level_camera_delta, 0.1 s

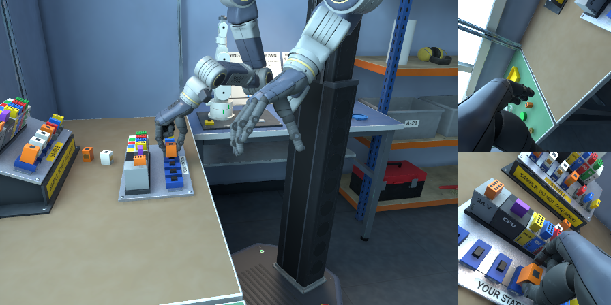R -155 381 892, -1 100 0, -98 -1 -19, 12, tips 15 27 124, 15 64 125, 7 45 63, -11 42 56, -22 42 51. L 79 241 577, 7 92 -38, 98 0 19, 96, tips 15 12 123, 21 -106 124, 4 -106 125, -13 -107 122, -28 -104 102. Base. Camera 1244, 1 40 91, 100 -3 0

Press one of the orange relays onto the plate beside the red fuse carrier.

R501510501500500500488t504535485i507465483m500500500r500500500l500500500 L500500500 B500500500
